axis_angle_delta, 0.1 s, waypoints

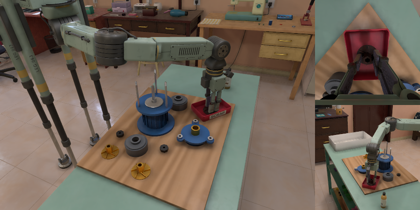R 774 246 45, 0 0 -100, 88 -47 0, 31. Base. Camera 1096 -421 572, -56 59 -58, 76 65 -6

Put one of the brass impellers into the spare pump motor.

position: 0.0 0.0 2.1; rotation: 0.19 0.60 -0.78 0.2
base: 0.0 0.0 0.0
